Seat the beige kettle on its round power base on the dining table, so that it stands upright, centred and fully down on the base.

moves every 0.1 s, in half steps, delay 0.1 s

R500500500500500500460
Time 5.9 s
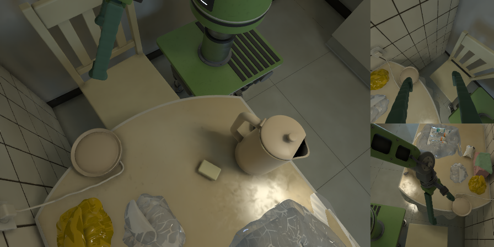C569 R450620348457590499495498600140e522483412

R514504499500496503460
R538508497501492504460
R565514495501486509500
R587520491500480510460
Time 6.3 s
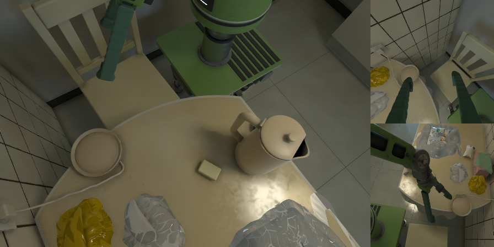C569 R456622347455589498491498600135e524482412

R599524493500476510460
R601524493500474510460
R603524492500474510460
R603526492500476507460
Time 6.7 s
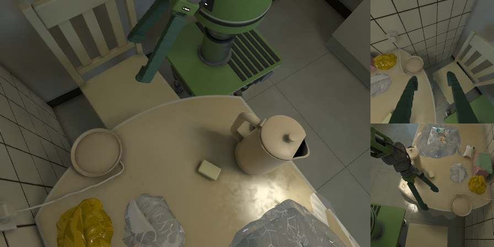C569 R477627345448585489473496596101e534480412

R601528493499476506460
R601528493498476504460
R602528495498476501466
R602528495498474501500
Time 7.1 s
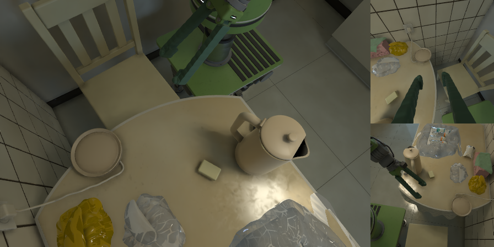C569 R500632343446581478456495590065e545480409

R602528495498474501500
R602528495498474501500
R601530493499474498500
R602530490498472497500
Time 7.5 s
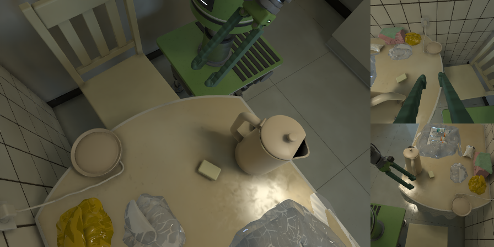C569 R522638342449579467440495580044e557483405

R602530488498472497500
R601530483498472497500
R597532474496472498500
R590532464495474496500
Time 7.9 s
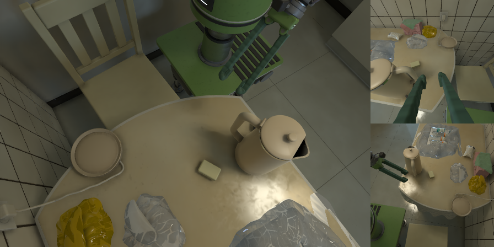C569 R545645339457579455425496566044e569487402

R572526460496478495500
R550518464496484495500
R528510474
R511504487499496498500
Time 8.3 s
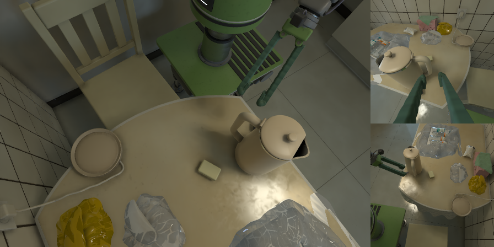C569 R559650331465578448416499555044e577492398

hold
hold
R499500498
R498506487498506501500
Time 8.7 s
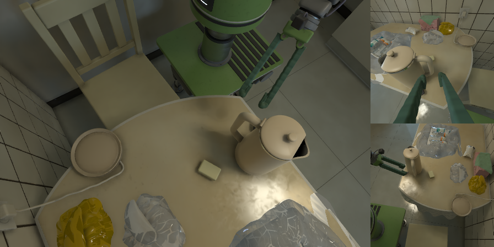C569 R559650330466578447416500554044e577493397

R494510472497514502500
R489516458495520504500
R485518452492524506500
R476516453489522508500
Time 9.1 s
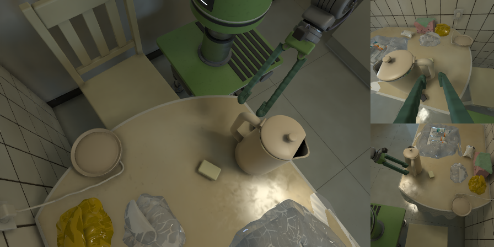C569 R557653324458576449423500563044e579497393

R469510458487518512500
R470506465487514512500
R476504473490510510500
R480504480491506509500
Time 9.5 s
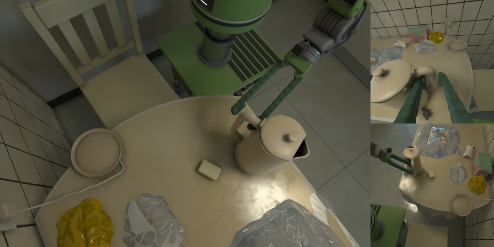C569 R551655315446568450432500573044e583507385

R483504483491506509500
R489502488
hold
hold
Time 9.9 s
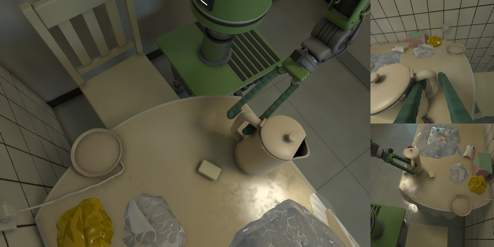C569 R548656312441563449434500575044e584512381

R500500500500500500460
R501500502500500500460
R500500500500500500460
R500500500
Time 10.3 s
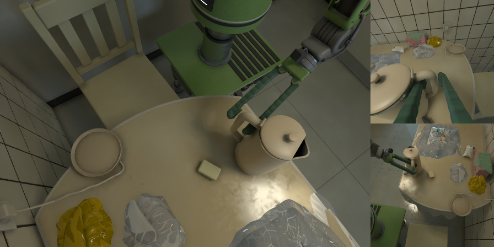C569 R548656312441563449434500575041e584512381

R500502500500500500462
hold
hold
hold
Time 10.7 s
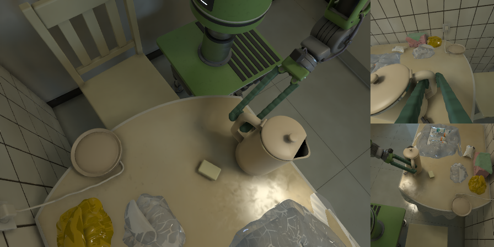C569 R548656312441563449434500575023e584512381

hold
hold
R502498499499500498500
R502486499495500496500
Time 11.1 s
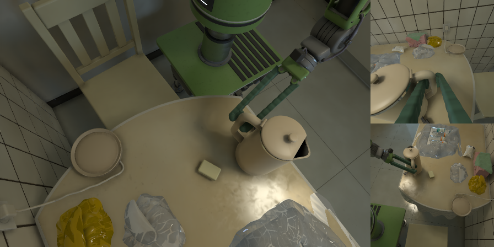C569 R548656312441563449434500575023e584512381

R500468497491500494500
R496446498490500493500
R496434498
R496436501
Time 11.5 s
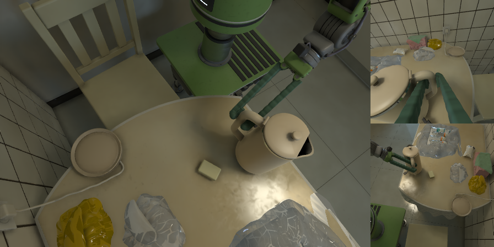C569 R547649312441562448434501575023e583508383

R496452501
R502472499
R502486499493500493500
hold
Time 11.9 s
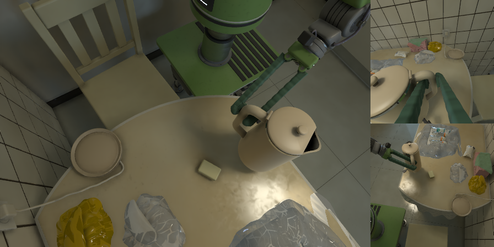C569 R546642312441562448434501575023e580501388

R503492500
R503492500
R487492502494502492500
R465492503494504492500
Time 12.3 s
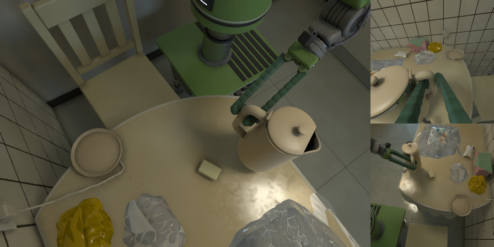C569 R546642312441561447434501575023e580502388

R439492505494506492500
R420492506492508489500
R406492507492510489500
R400492508494512492500
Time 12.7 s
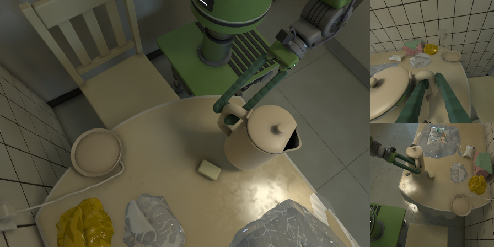C569 R531642313440562449437503578023e573500387

R397492508495512494500
R399492507495512494500
R397492508493512493500
R397490508494510495500
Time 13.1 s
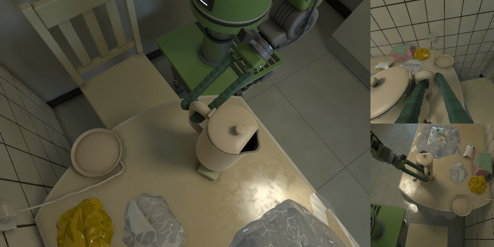C569 R508642315436562456445502583023e559500384

R398490505494510495500
R396490506494512495500
R398492505493510493500
R399490507493510493500
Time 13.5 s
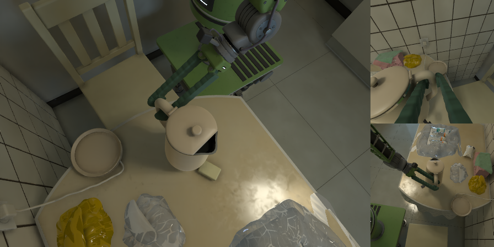C569 R484642316432562461451501587023e545501383

R397488508493510493500
R398490505491510494500
R398490505492510496500
R398490505492510496500
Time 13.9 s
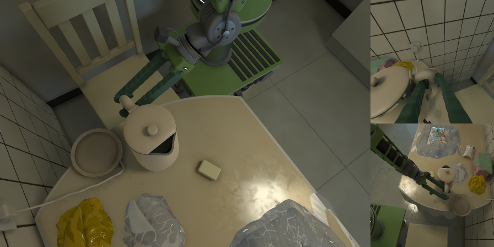C569 R461642318429562467458501591023e531502383

R398490505491510494500
R398490505489510495500
R398492505492510496500
R401494503492508496500
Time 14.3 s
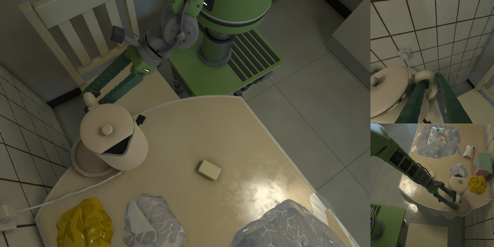C569 R438643320427562473466500594023e518505384

R413498499489506495500
R427502498488504497500
R449504498
R466504497
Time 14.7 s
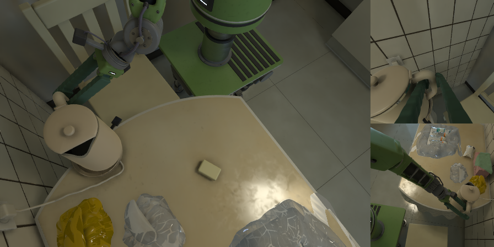C569 R419645320425562477470500595023e508511385

R485498496
hold
hold
hold
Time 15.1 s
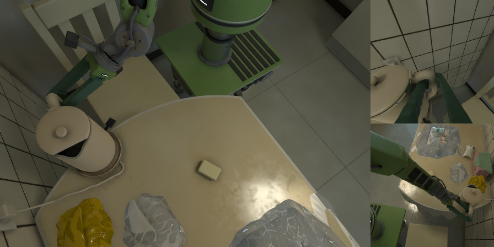C569 R416646320425562476470500595023e504514384

R503490500488500494500
hold
R504494499
R507502500
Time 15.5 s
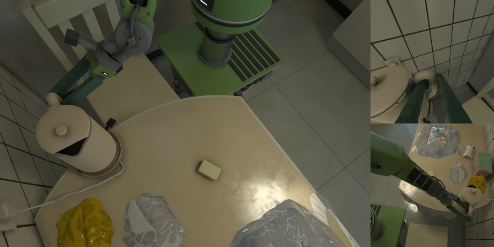C569 R416646320425562475469501595023e504513385

R507508500489500495500
R506510501
R502510503
R503510500493500493500
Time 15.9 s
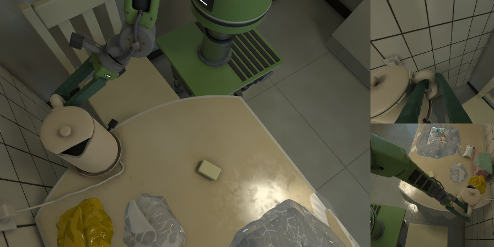C569 R416649320425561475470502595023e504515384

R502504499
hold
hold
hold
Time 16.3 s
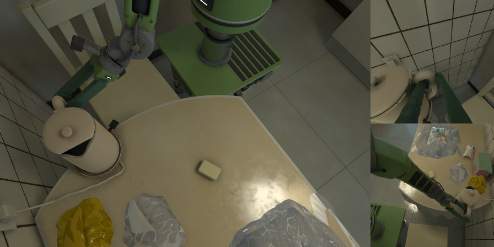C569 R416652320426562474469503595023e503517383

R500492500
R499492498
R497492500
R499494498
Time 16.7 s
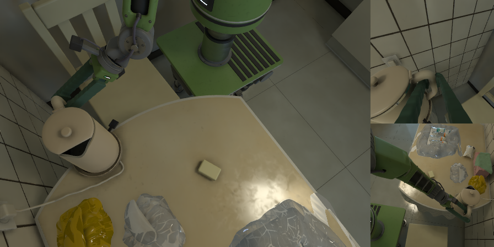C569 R416651320426562474469503595023e503517383

R499496498
R502496499
hold
hold
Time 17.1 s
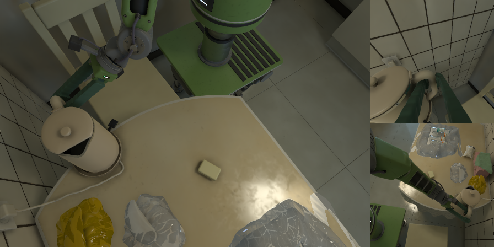C569 R415652320426562474469503595023e502517383

hold
R501492502491500494500
hold
R502492499494500495500
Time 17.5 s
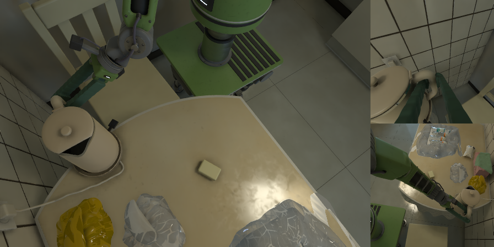C569 R415652321426561473469504595023e502517383

hold
hold
hold
R502492503
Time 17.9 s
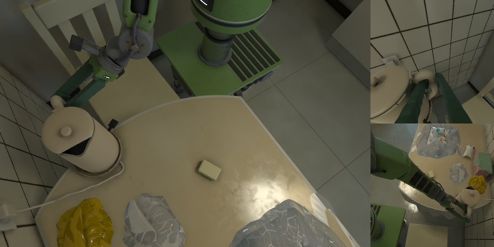C569 R415652321426562474469503595023e502517383

hold
R503492500
hold
hold
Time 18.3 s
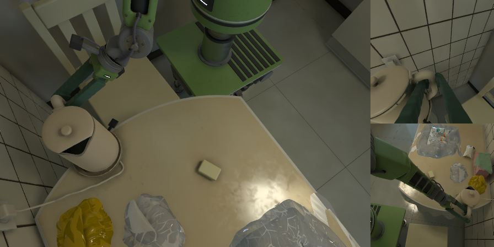C569 R416652321426562474469503595023e502517383

R500498497500500500521
hold
hold
hold
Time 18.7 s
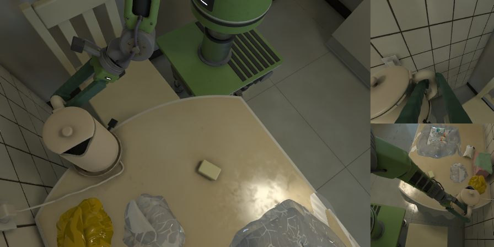C569 R415651321425561475469501595023e503517382

hold
R503500500
hold
hold
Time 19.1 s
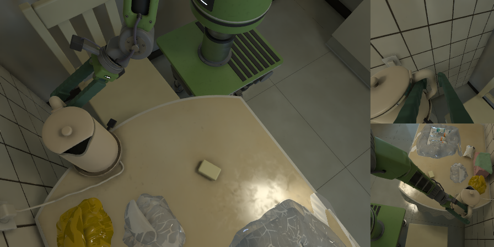C569 R415651321425561474469503595044e502517383

R506500501
R519502506
R539502516
R560496528
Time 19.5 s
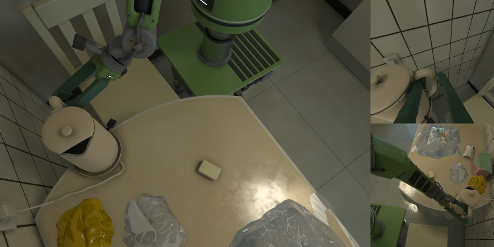C569 R418651321426561474469503595044e503516383

R575486535
R577472535
R570464531
R552470524
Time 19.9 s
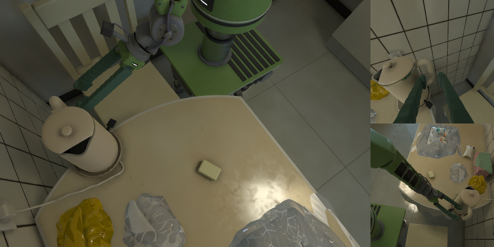C569 R434647328426561473469503595044e511509384

R533480515
R515492507
hold
hold
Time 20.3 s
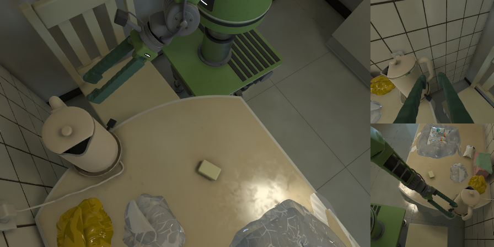C569 R440643331426562474469503595044e517503387

R500500500
hold
hold
hold
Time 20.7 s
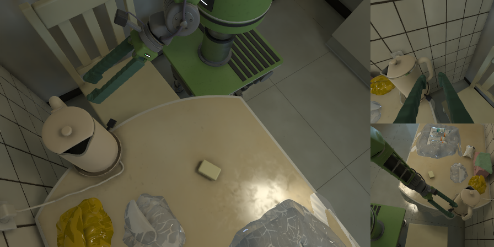C569 R440643331426562474469503595044e517503387

hold
hold
hold
hold
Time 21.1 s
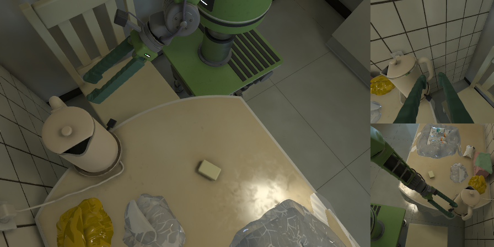C569 R440643331426562474469503595044e517503387

done
